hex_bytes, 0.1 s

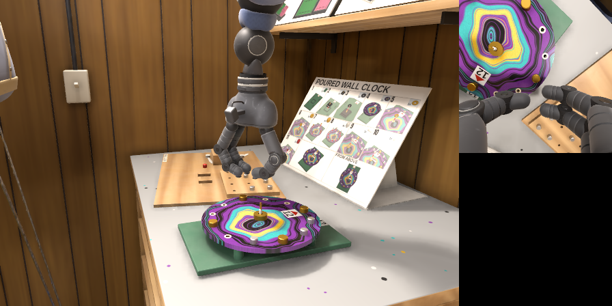R 41 248 714, -2 100 1, -80 -3 61, 15, tips 0 -19 158, 15 19 160, -15 18 160. Camera 337, 0 27 96, 100 0 0

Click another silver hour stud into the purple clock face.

6D98CE8317F17FE804E6B800800800800800800800800800
